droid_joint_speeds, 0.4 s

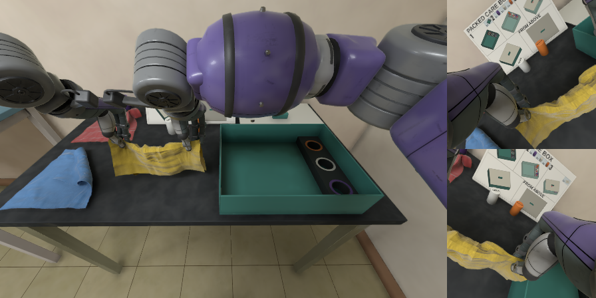R joints 132 10 -90 102 63 -92 94, 507 85 179, 0 0 -100, 100 -4 0, 1, tips 16 28 124, 21 43 123, 4 43 124, -12 47 122. L joints 114 70 -70 121 67 -78 49, 513 255 178, 0 0 -100, -100 4 0, 0, tips 16 -33 124, 22 -46 124, 4 -44 124, -12 -47 122. Torso joints 354. Base. Head 0 42. Camera 191 0 439, 74 0 -67, 0 -100 0

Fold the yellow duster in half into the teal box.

[0.00, 0.00, 0.00, 0.00, 0.00, 0.00, 0.00, 1.00, 0.000, 0.000, 0.000, 0.000, 0.000, 0.000, 0.000, 0.000, 0.000, 0.000, 0.000, 0.000, 0.00, 0.00, 0.00, 0.00, 0.00, 0.00, 0.00, 1.00, 0.000, 0.000, 0.000, 0.000, 0.000, 0.000, 0.000, 0.000, 0.000, 0.000, 0.000, 0.000, 0.000, 0.000, 0.000, 0.000, 0.00, 0.00]
